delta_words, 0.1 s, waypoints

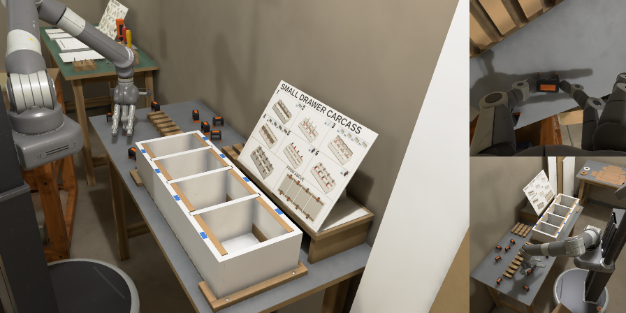R -408 791 1607, 0 100 -3, -2 -3 -100, 46, tips 0 -36 176, 30 125 157, 0 33 178, -30 121 160. Base. Camera 835, 2 50 87, 100 -5 0

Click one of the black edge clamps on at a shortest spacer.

R down 5 tipaway 1 close 20t500508499i500499501m500489498r500503497 B499500500
